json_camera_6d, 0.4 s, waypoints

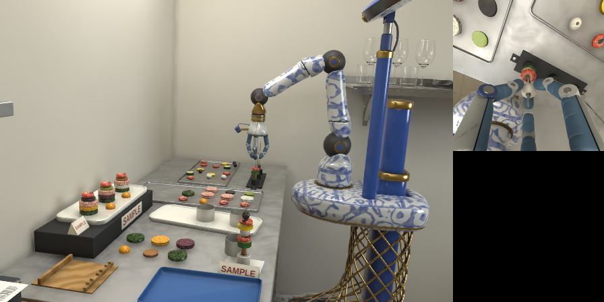R 128 20 1765, -4 98 20, 21 -18 96, 20, tips 0 -17 146, 16 9 146, -16 9 146. Base. Camera 498, 4 -98 -20
{"arm": {"position": [0.128, 0.020, 1.765], "rotation": [-0.976, -0.081, 0.202, 0.214, -0.184, 0.959], "gripper": 0.020, "thumb": [0.000, -0.017, 0.146], "index": [0.016, 0.009, 0.146], "middle": [-0.016, 0.009, 0.146]}, "base": [0.000, 0.000, 0.000]}

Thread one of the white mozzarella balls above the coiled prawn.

{"arm": {"position": [0.127, 0.055, 1.772], "rotation": [-0.976, -0.085, 0.203, 0.215, -0.183, 0.959], "gripper": 0.021, "thumb": [0.000, -0.018, 0.146], "index": [0.016, 0.010, 0.146], "middle": [-0.017, 0.010, 0.146]}, "base": [0.000, 0.000, 0.000]}
